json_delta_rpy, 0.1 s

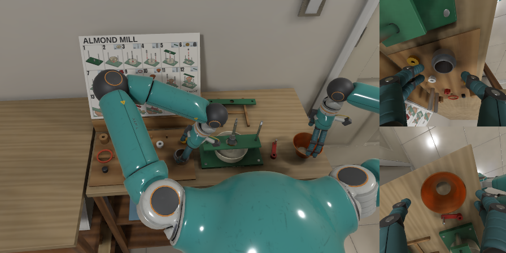R 383 -308 91, 0 1 -100, -94 34 0, 126, tips 0 -73 146, 12 71 146, -12 71 146. L 380 160 72, 15 39 -91, -94 35 -1, 71, tips 0 45 146, 12 -43 146, -12 -44 147. Base. Camera -191 207 890, 63 -8 -77, -9 -100 2

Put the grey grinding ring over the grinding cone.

{"left": {"position": {"x": -0.1, "y": 0.0, "z": -10.2}, "rotation": {"roll": 0.2, "pitch": 0.2, "yaw": 0.0}}}
